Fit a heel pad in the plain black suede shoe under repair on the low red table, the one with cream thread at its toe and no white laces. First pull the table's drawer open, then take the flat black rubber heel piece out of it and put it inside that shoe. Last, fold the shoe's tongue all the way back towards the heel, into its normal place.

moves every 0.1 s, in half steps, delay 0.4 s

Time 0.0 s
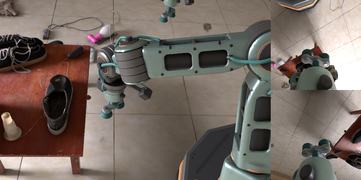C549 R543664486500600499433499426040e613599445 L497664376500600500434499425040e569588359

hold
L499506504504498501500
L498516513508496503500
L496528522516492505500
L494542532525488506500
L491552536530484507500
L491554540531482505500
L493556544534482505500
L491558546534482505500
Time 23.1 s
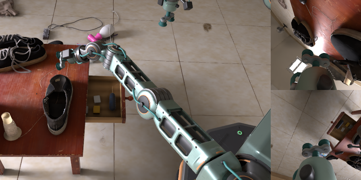C549 R543669486500600499433499426040e613604445 L440715470417553518509545411040e530683397

L500500500
L500500500
hold
hold
L501496496500502500500e503496502
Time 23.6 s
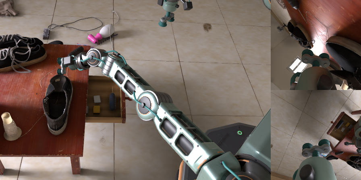C549 R543669486500600499433499426040e613604445 L440722470416552518509546412040e531685397

L500494483500502497500e505490504
L500494476498502496500e500482503
L499494467494500495500e491454499
L503482462489504487500e471398486
Re501498498 L507476463485508479500e461380472
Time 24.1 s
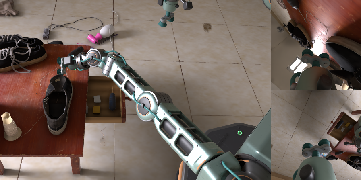C549 R543669486500600499433499426040e613604445 L440722470416552519509546412040e531685397

L508472459484510474500e465400467
L505488449481510469500
L503492448481510469500
L504508451481508469500
L502520457484506471500
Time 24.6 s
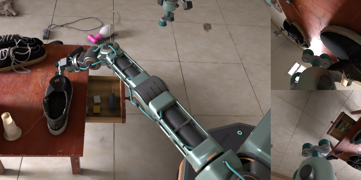C549 R543668486500600500433499426040e613603446 L440717461422560518509539408040e526666394

L503524462488504479500
L501524471492502487500
L502524480494502491500
L503516490
hold
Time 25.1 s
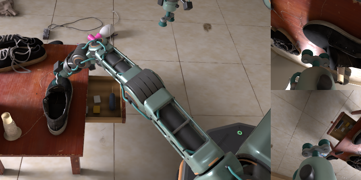C549 R543669486500600499433499426040e613604445 L441718448443581511509520402040e519655387

hold
hold
L500488497
R500500500 L504470498
L513448499
L523432502
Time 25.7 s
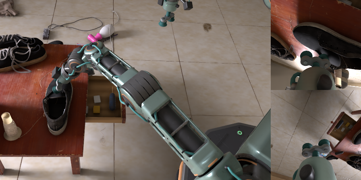C549 R543669486500600499433499426040e613604445 L442722444449586508509515401040e517655385

L538428505
R500500500 L552432506
L555438506
L548446505
L536458504
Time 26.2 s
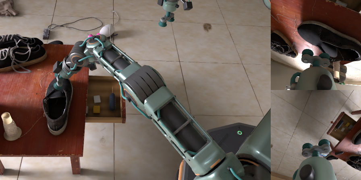C549 R543669486500600499433499426040e613604445 L444712443449585508509515402040e519647383

L525472503
L513486502
hold
hold
hold
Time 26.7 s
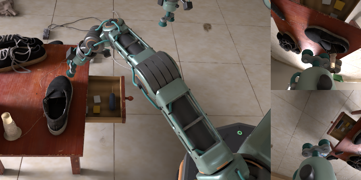C549 R543669486500600499433499426040e613604445 L457697445449585508509515402040e525632380

hold
hold
hold
hold
hold
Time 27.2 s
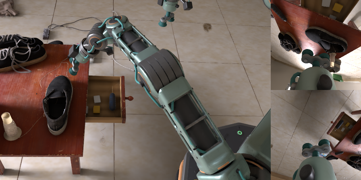C549 R543669486500600499433499426040e613604445 L459695445449586508509515402040e526630380

hold
hold
hold
hold
hold
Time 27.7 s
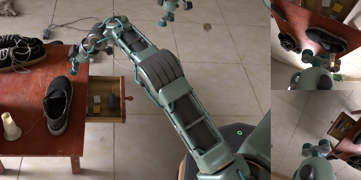C549 R543669486500600499433499426040e613604445 L459695445449586508509515402040e526630380

done
